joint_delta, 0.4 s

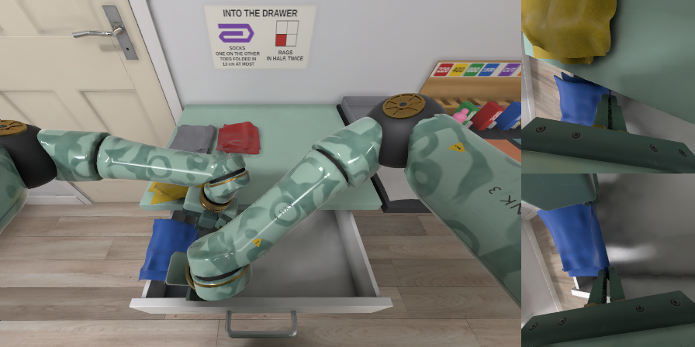R joints 109 -7 -116 115 -143 58 -58, 341 148 729, 12 45 -88, 4 -89 -45, 7. L joints 102 22 -108 106 -143 123 45, 463 153 727, -3 44 -90, 0 -90 -44, 3. Torso joints 165. Base. Head 0 49. Camera 228 0 1193, 66 0 -75, 0 -100 0

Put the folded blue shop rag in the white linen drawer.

R491510465512471512510499 L462474511467484468521497 B500500500
